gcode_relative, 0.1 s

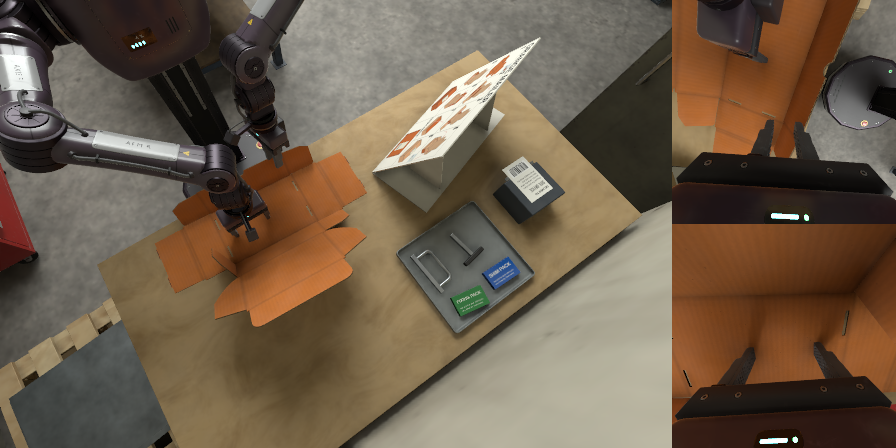R 530 -42 895, 0 0 -100, 0 -100 0, 84. L 444 96 985, 18 -7 -98, -97 -17 -17, 28. Base. Camera 905 -22 1786, -26 18 -95, 55 84 1

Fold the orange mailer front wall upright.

T1 G91 G1 X0.1 Y0.3 Z-0.1 A0.0 B0.0 C0.0 S83.9
T2 G91 G1 X5.0 Y5.2 Z1.1 A-2.1 B2.1 C3.2 S23.4
